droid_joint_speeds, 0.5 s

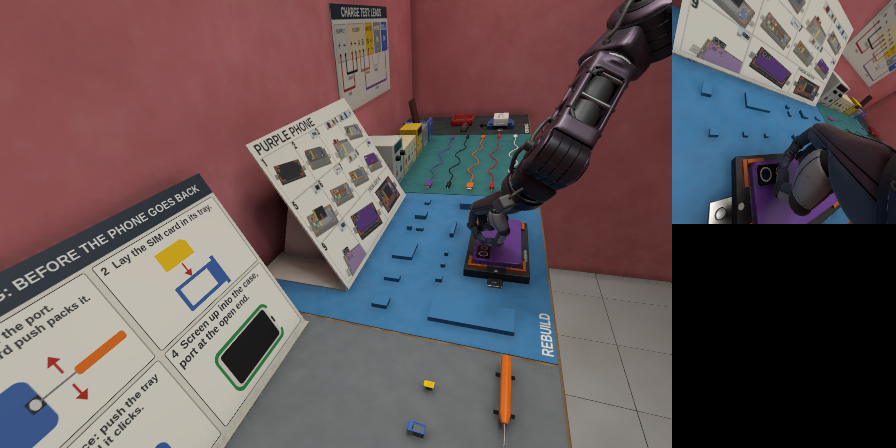R joints 101 96 -136 116 35 -76 123, 295 -498 847, 0 0 -100, 12 -99 0, 0, tips 14 34 90, 17 44 91, 6 38 50, -8 35 46, -18 35 42. Torso joints 679. Base. Camera 668 -24 1201, -20 -87 -45, -95 28 -12

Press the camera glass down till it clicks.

[-0.23, 0.07, 0.37, 0.20, 0.06, -0.19, -0.03, 0.65, -0.002, -0.036, 0.001, -0.006, 0.039, 0.001, 0.000, 0.000, 0.020, 0.000, 0.000, 0.015, 0.002, -0.004, 0.014, 0.000, 0.000, 0.000, 0.000]
